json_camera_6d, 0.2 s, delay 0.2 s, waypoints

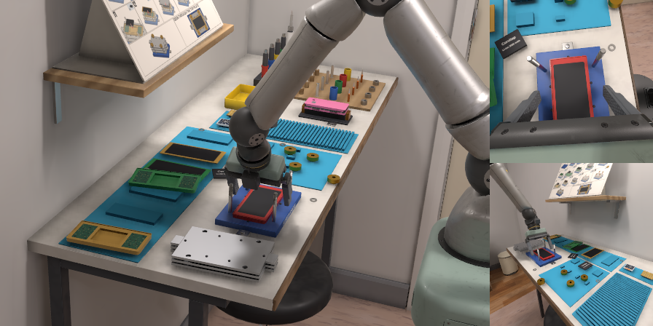R 34 65 1724, 12 60 79, 94 19 -28, 107. Camera 839, 5 -90 -43
{"arm": {"position": [0.034, 0.065, 1.724], "rotation": [0.324, -0.776, 0.541, 0.939, 0.194, -0.284], "gripper": 0.107}}

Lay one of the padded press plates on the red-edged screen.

{"arm": {"position": [0.037, 0.024, 1.694], "rotation": [0.509, -0.711, 0.486, 0.837, 0.277, -0.471], "gripper": 0.107}}
